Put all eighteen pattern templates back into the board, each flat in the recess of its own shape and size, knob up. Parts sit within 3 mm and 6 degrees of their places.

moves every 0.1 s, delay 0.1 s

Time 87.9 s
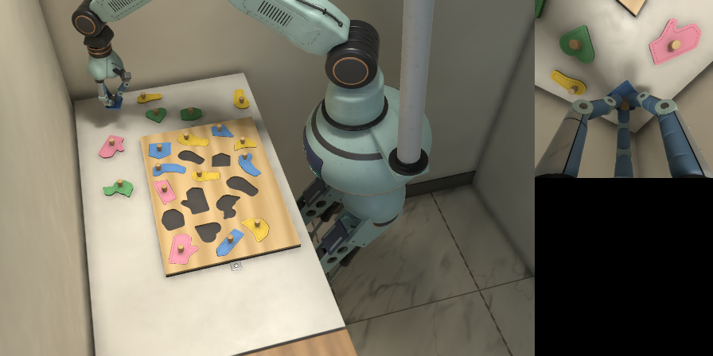C548 R399758555499600500406499466008t500489646i512507645m490505646e474654539

R554500469500531499500
R554501469500531499500
R555500468500531499500
R554500469500530499500
R554500469500530499500
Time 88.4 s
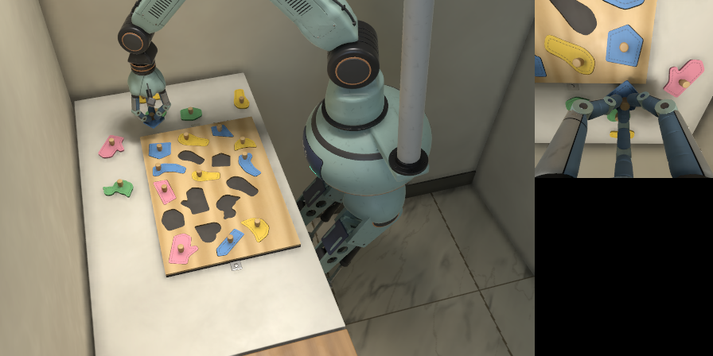C548 R428758538499600500403499524008t500489646i512507645m490505646e491634530

R553500469500531499500
R554500469499531499500
R554501469499531499500
R553503469500531499500
R549506471500529499500
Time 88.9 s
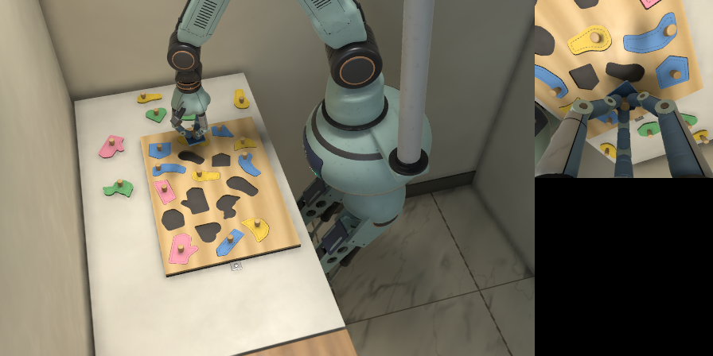C548 R457758521499600500431499572008t500489646i512507645m490505646e506623522

R536512479500521499500
R522517488500514499500
R511517494499507499500
R503512498499502500500
R501507500
